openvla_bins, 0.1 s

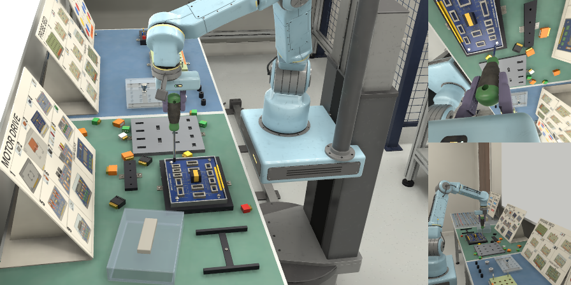R -115 -89 1344, -3 82 57, -99 6 -15, 31. Base. Camera 852, 4 -84 -54

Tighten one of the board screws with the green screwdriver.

128 128 128 128 139 136 1 128 128 128
